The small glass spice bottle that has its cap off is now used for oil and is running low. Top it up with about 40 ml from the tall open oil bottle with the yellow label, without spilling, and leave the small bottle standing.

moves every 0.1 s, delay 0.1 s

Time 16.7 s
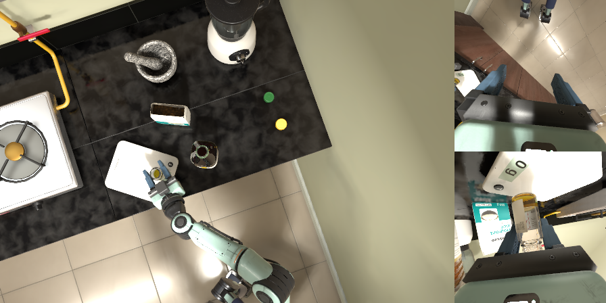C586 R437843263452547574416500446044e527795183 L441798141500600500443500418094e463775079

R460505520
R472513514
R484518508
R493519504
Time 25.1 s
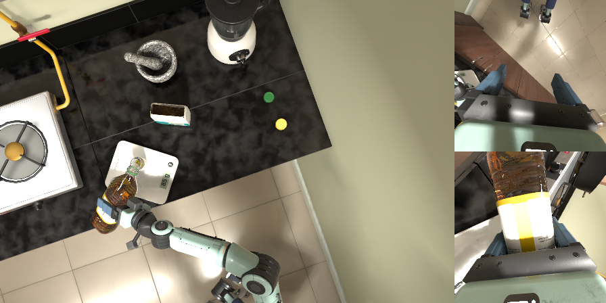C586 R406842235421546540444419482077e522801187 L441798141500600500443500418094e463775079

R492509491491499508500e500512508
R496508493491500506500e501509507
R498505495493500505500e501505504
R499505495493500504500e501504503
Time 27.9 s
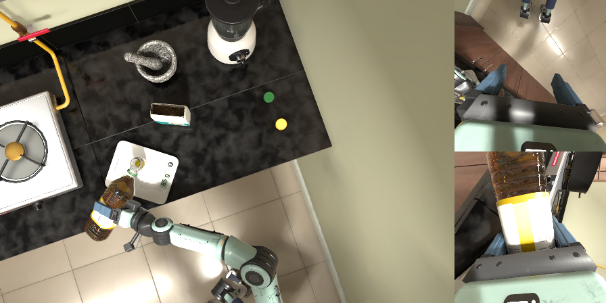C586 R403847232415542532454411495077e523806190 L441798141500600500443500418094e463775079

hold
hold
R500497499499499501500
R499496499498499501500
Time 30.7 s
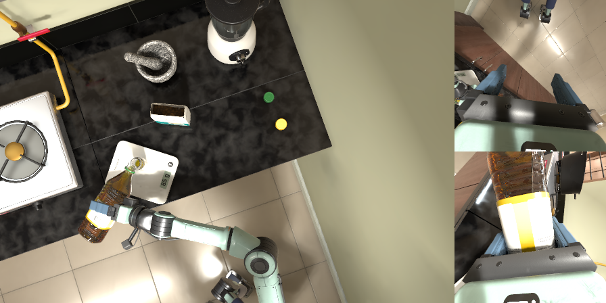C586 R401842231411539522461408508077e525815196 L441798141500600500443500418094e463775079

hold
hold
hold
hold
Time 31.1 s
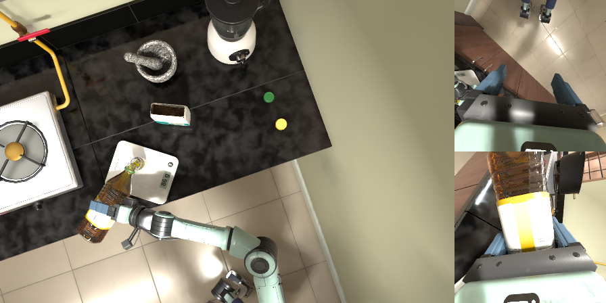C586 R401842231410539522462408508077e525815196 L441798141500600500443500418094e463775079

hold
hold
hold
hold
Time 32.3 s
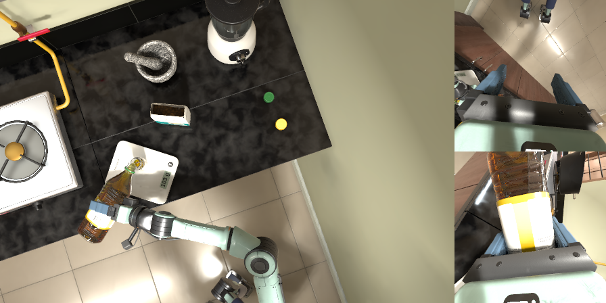C586 R401842231410539522462408508077e525815196 L441798141500600500443500418094e463775079

hold
hold
hold
hold
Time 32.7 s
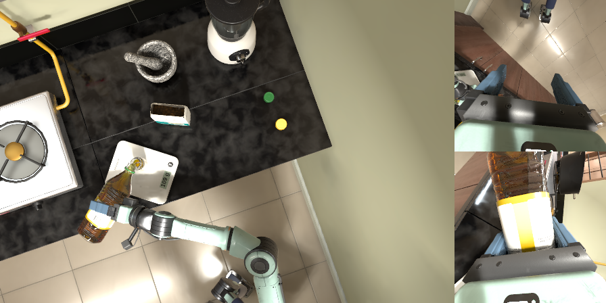C586 R401842231410539522462408508077e525815196 L441798141500600500443500418094e463775079

hold
hold
hold
hold
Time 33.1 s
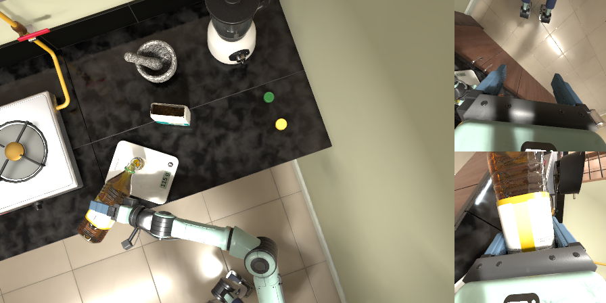C586 R401842231410539522462408508077e525815196 L441798141500600500443500418094e463775079

hold
R501502500502500498500
R502506501506500496500
R503508503511500493500
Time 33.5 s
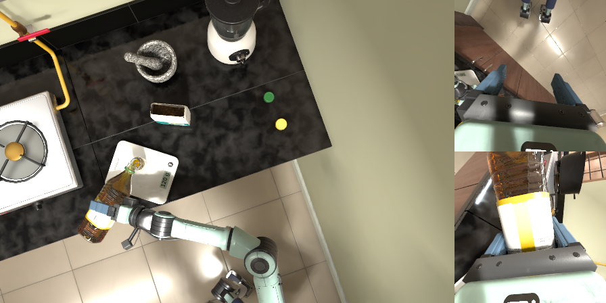C586 R401842231411540522461408507077e525815196 L441798141500600500443500418094e463775079

R505506505514500491500e493481490
R507497507516501489500e494478488
R511488508516501488500e497478487
R522482512514502487500e505477488
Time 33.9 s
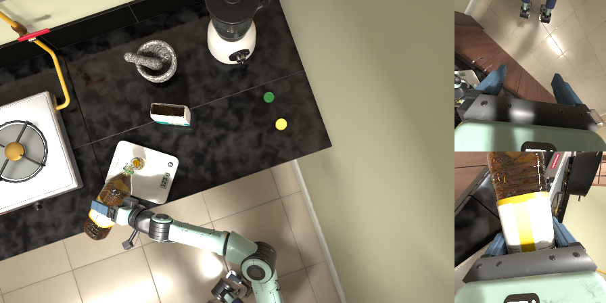C586 R403844233416545530451413492077e523810193 L441798141500600500443500418094e463775079

R534482516512504486500e513475488
R545483520511506485500
R550484520510507484500
R553484521509507484500
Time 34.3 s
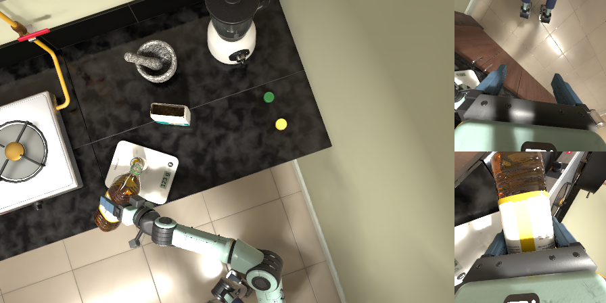C586 R416838240428555543434428482077e528799187 L441798141500600500443500418094e463775079

R554484521509507483500
R554485522509508484500
R553488523509508484500
R552491524510509485500
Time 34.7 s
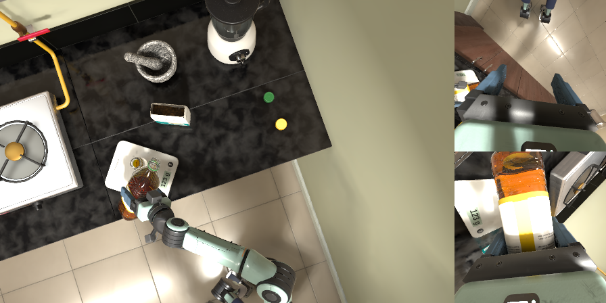C586 R435833247444562555419444481077e534791181 L441798141500600500443500418094e463775079

R551493526510510485500
R551494526511510486500
R550494526511510486500
R550494526511510486500
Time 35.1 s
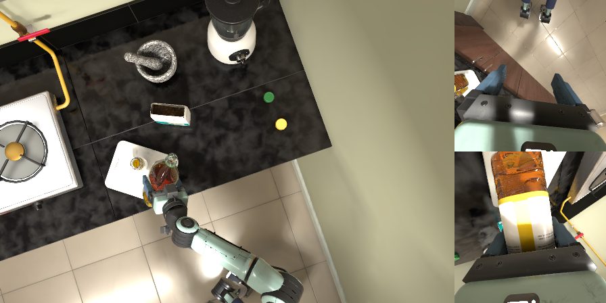C586 R452832256463563568409462485077e537785175 L441798141500600500443500418094e463775079

R549495526511511486500
R549497526511511487500
R548500527512511488500
R546502528513511488500
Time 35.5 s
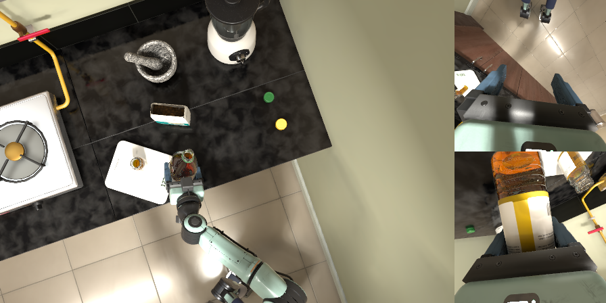C586 R467831264480558579403477492077e537783173 L441798141500600500443500418094e463775079

R545504529513511489500
R543504528512511489500
R541505525511511490500
R536507522511509491500
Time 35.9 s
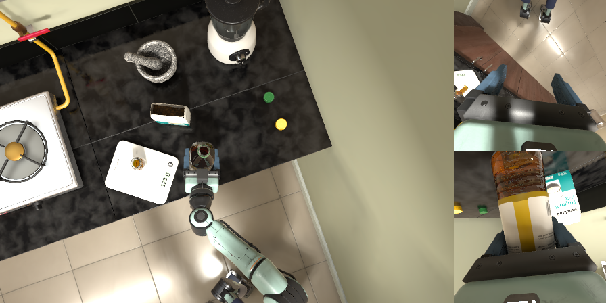C586 R483833274498547588400491503077e538784174 L441798141500600500443500418094e463775079

R530510518510508493500
R520516512506505495500
R512519506503503497500
R504519502501501499500e502511511
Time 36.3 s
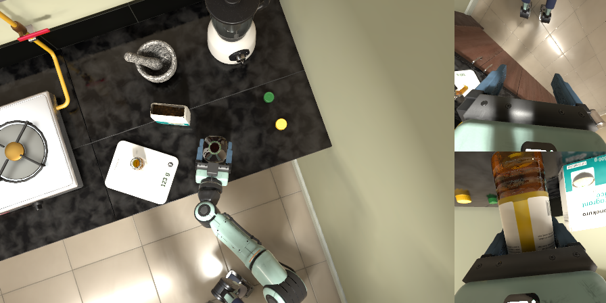C586 R492837280510538592401499511077e538787178 L441798141500600500443500418094e463775079

R501515500
R500509499
hold
hold
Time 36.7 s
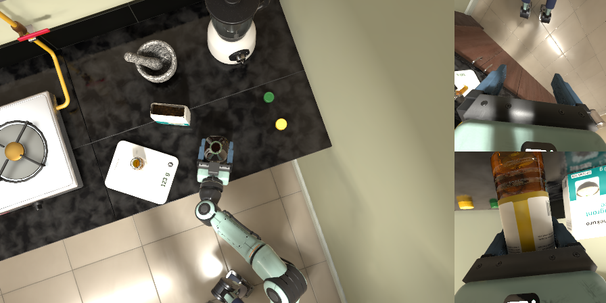C586 R493842281510537592401499511077e538791181 L441798141500600500443500418094e463775079

hold
hold
R501501502497500500500
R501502504495500500500
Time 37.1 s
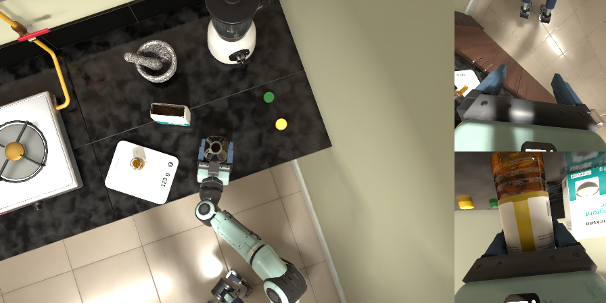C586 R493842281510537592401499511077e538791181 L441798141500600500443500418094e463775079

R501502504495500500500
hold
hold
hold
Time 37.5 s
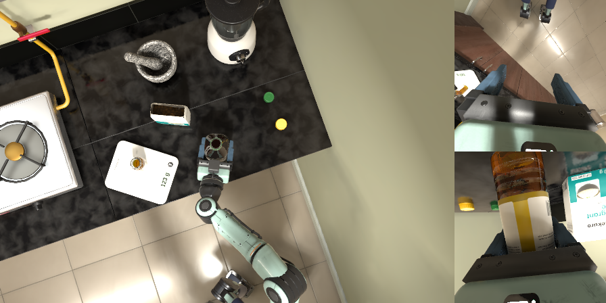C586 R493843282510541590401499511077e538791181 L441798141500600500443500418094e463775079

R501501501500500500517
hold
hold
hold
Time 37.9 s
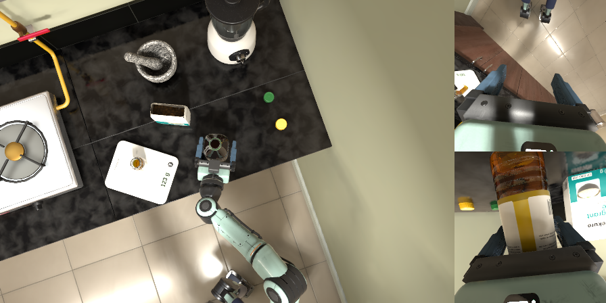C586 R493843282510541591401499511094e538791181 L441798141500600500443500418094e463775079

R500501499
R498497488
R497492475
R494483457
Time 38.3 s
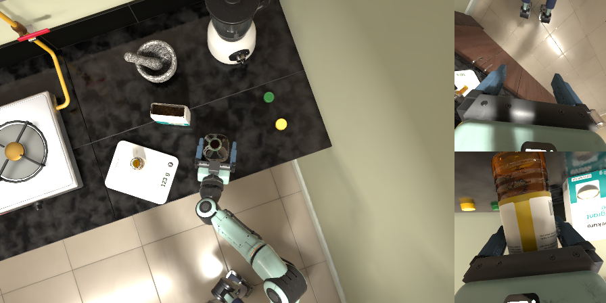C586 R493843280510541590401500512094e538791181 L441798141500600500443500418094e463775079

R491479445
R483482442499496500500
R474488446499491500500
R460498460498484499500
